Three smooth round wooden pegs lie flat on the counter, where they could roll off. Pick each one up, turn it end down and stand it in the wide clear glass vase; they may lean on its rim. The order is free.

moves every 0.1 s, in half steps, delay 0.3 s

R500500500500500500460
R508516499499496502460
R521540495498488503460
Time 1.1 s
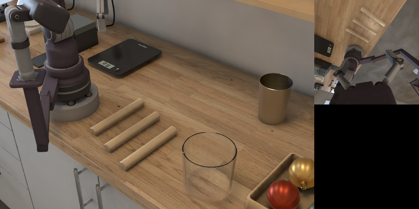C535 R467603483500600500504500400092e435574514

R535564493497480508500
R543580492494472511461
R548590493496468512500
R552600496496464512500
R554604498496464512500
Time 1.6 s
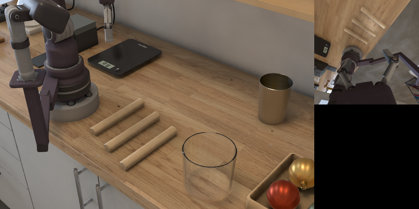C535 R470610482497600498511498401078e436574514

R558612496493462512500
R563620492492460514500e598550523
R568628488491456516500
R570632487491454516500
R570630487491454516500
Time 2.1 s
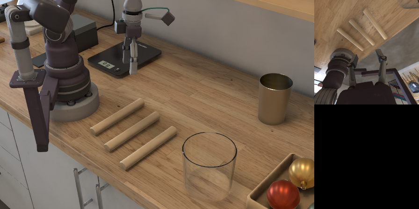C535 R481631481489599494535498406050e451579512

R567624487491454516500
R561614488492458514500
R554602490494466511500
R540576493495476506500
R528548496498484503500
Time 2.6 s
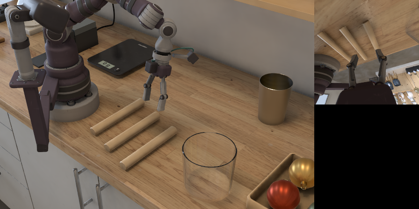C535 R495657478480597483563499422050e469594512

R515524496
hold
R503504500
hold
hold
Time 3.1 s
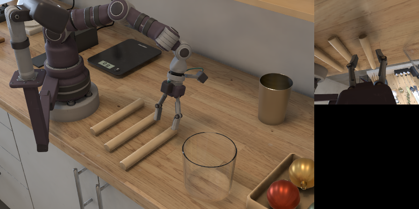C535 R502669477479595478573500432050e475607509

hold
R496518495
R492536491
R488550489
R488550489
R490538493
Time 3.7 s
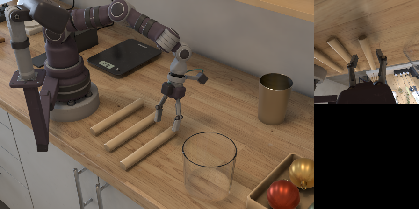C535 R502671477479595478573500432050e475608509

R494524495
hold
hold
hold
hold
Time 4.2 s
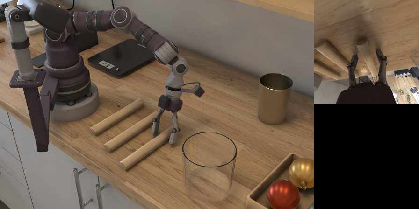C535 R500679475479595478573500432050e476612508

R500500500500500500460
R500500500500500500460
R500500500500500500460
R500500500500500500460
R500500500500500500460
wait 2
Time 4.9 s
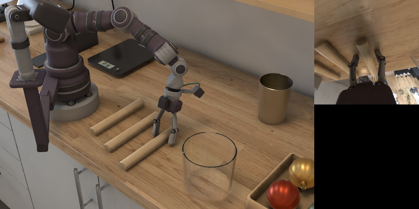C535 R500679475479595478573500432041e476613508

hold
hold
hold
R500488500
R500466500500502497500
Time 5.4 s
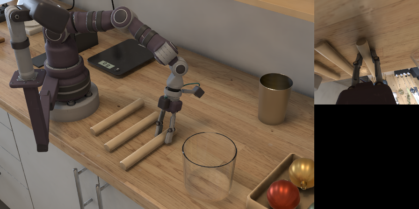C535 R500679475479595478573500432023e476613508

R504442495500506490500
R510424487500514480500
R517414480501524466500
R523406472502534454500
R527402467502540444500
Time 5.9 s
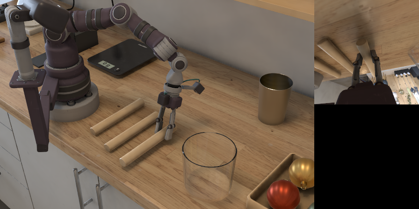C535 R500675475481596478573499431023e476609509

R529400461504544438500
R531398461503546435500
R532398457503546435500
R535396456502546437500
R536398455500546436500
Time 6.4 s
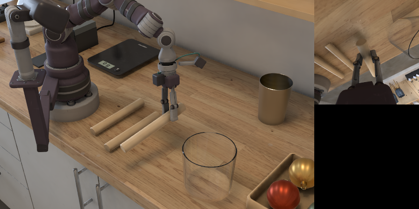C535 R504656470507598480552480417023e469596508

R536398455500546436500
R536402452502546434500
R538406451503544435500
R540412450503544435500
R542420447503546435500
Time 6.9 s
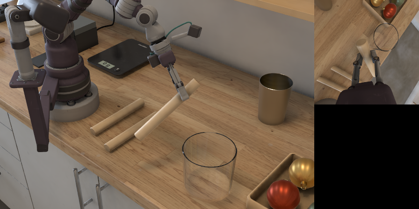C535 R511635461543587474509467406023e460586506

R545434446502546434500
R547452443500546436500
R550470442500546436500
R550486445501542441500
R547500450501536448500
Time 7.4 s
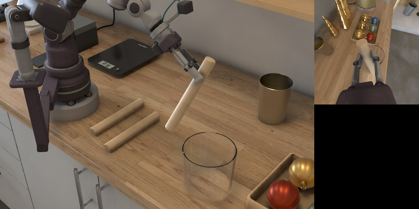C535 R519618451566562458465475410023e457584505

R537506460501526461500
R525510473501518476500
R513508485
R506506495499504494500
hold
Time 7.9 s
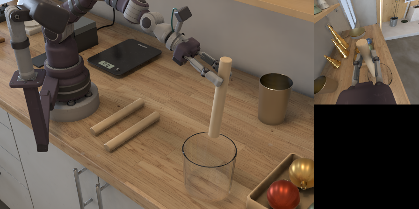C535 R529614440571534439436496423023e463590503

hold
hold
hold
R500522500
R500548500
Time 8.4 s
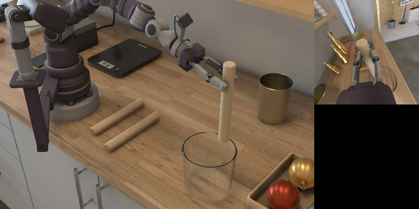C535 R530615438570530436433500426023e465593502

R500584500e523530502
R499608502
R499616502
R497610500
R499590502502500501500
R499568502
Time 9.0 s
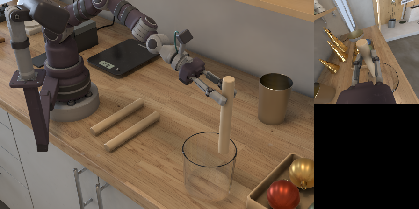C535 R531626438571530436433500426023e468597502

R500542500
R500524500
R498512499
hold
hold
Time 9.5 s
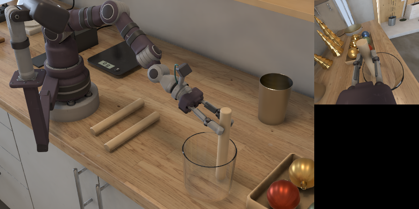C535 R531644438571530436433500426023e471605501

hold
R500502500500500500527
hold
hold
hold
hold
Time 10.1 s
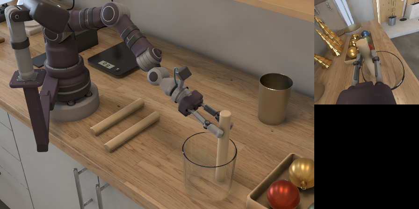C535 R530645438571530436433500426024e472606500

hold
hold
hold
hold
hold
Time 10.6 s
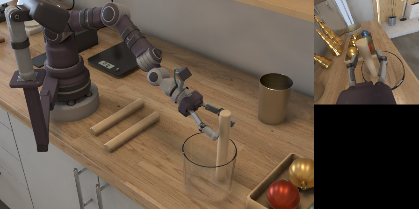C535 R530645438571530436433500426050e472606500

R484494515500500503500
R467488531501498506500
R456490547499490514500
R452500554498480526500
R452510562499470542500
R452520564498462553500
R453526570498456560500
R454530573497454565500
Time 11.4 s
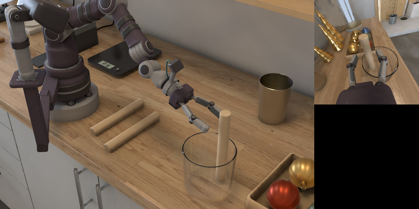C535 R525644444571535439436495423050e470599504

R454532573498452566500
R453536574498452566500
R451538573498452566500
R453538574498452566500
R453538574498454566500
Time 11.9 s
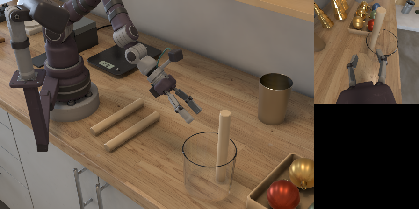C535 R515649458566562458467473410050e465590509

R452538572498454566500
R452538572498454566500
R453536570497454568500
R453536570497452568500
R453536567497454568500
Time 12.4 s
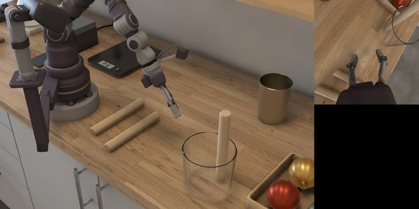C535 R505657472542587474511467406050e463587515

R455534564498454566500
R459532559498456566500
R465530551498460556500
R471528543498468546500
R480520530499478532500
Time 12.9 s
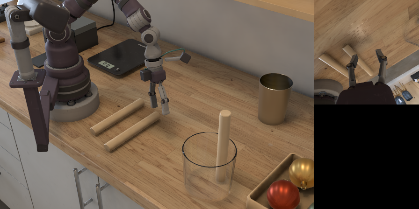C535 R496664486505598480553480418050e466590522

R489512519500486520500
hold
hold
hold
hold
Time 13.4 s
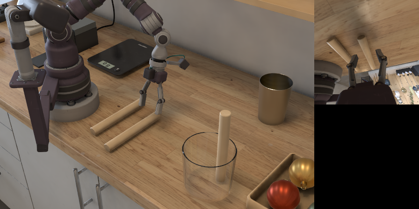C535 R491669495480595477573499431050e470595526

R496520495
R492538491
R487552488
R487550488
R490538490
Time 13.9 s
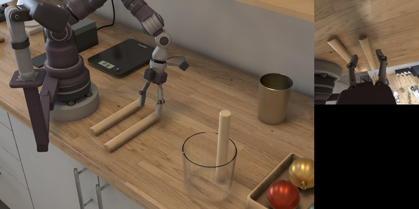C535 R490671495479595477574500432050e470596527

R495524494
hold
hold
R500502500
hold
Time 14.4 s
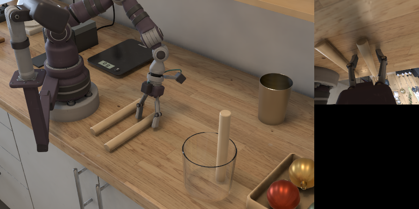C535 R488679493479595477574500432050e473601526

hold
R500500500500500500460
R500500500500500500460
R500500500500500500460
hold
R500500500500500500460
R500500500500500500461
hold
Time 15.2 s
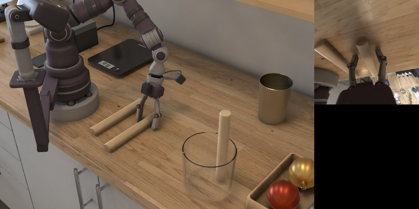C535 R488680493479595477574500432046e473601525

hold
hold
hold
R500488500
R500466500500502497500
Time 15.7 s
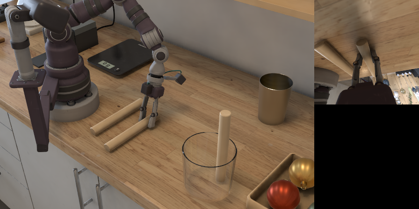C535 R488680493479595477574500432023e473601525

R503442492500508490500e479462505
R512426477501516478500
R520416460501524466500
R529412444503534452500
R533408432502540444500
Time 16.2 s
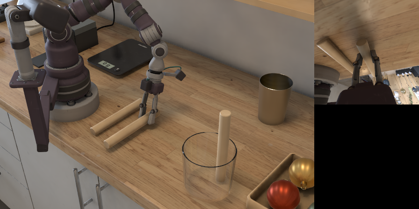C535 R488675492481595477573499431023e472598526

R537406423502544440500
R539404417502546437500
R543402412502546434500
R542402409502546434500
R543402408500546436500
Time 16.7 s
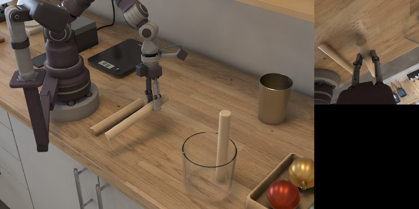C535 R494657482507598481552480417023e463587520

R543404408500546436500
R543404408500546436500
R543408408502546434500
R543410408502546434500
R542418409503546435500
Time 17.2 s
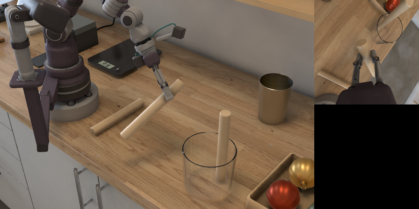C535 R503638463542587474510467406023e456582511

R543426412503546435500
R541440414502546434500
R541456418502546434500
R536474425501542438500
R533492435501536448500
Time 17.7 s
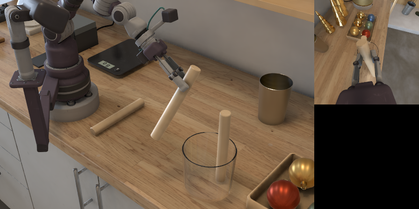C535 R511620445566562457465475410023e455584503

R525504449500526463500
R517510467501518476500
R510510483
hold
hold
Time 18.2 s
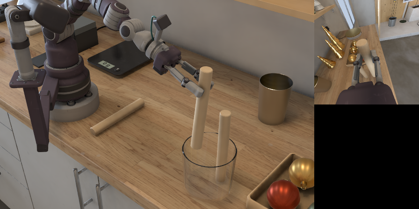C535 R518614430571535439436496423023e459590497

hold
hold
R500524500
R500550500
R500586500
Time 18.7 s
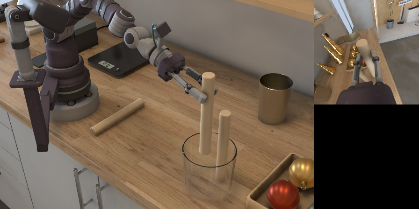C535 R519615428570531436433500426023e460592496

R499608502
R499616502
R499610502
R499590502
R499566502
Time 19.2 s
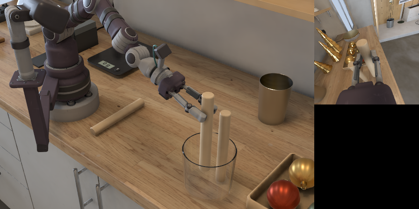C535 R520629428570531436433500426023e463595495

R500542500
R500524500
hold
hold
hold
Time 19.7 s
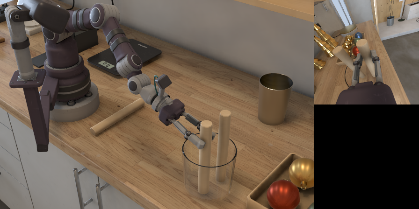C535 R520644428570531436433500426023e466604493

R500502500500500500527
hold
hold
hold
hold
hold
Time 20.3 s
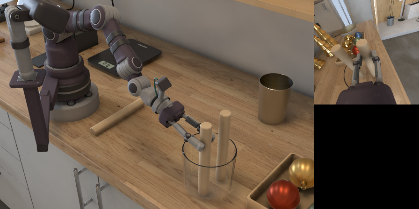C535 R520645428570531436433500426026e466604492

hold
hold
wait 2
R484492515500500503500
R466488532501498506500e498460526
R455490554499490514500
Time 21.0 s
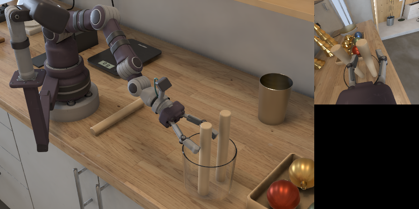C535 R520645428570531436433500426050e466604492

R453498570498480526500
R452510582499470542500
R452518592498462553500
R454526600499456559500
R453530607498454563500
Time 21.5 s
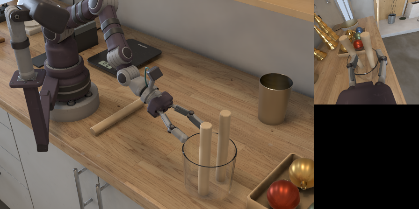C535 R513644436571537440438493422050e465597497

R454532610500452564500
R452534612498452566500
R451536613498452566500
R451538613498452566500
R451538613498452566500
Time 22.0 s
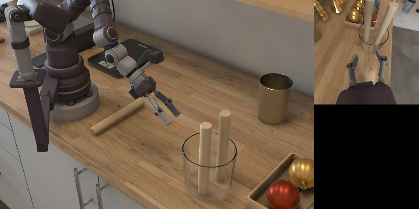C535 R503649457564565459471472409050e461587506

R451538613500452567500
R452538612498454566500
R451538610498454566500
R452536606497454568500
R454536603497454568500
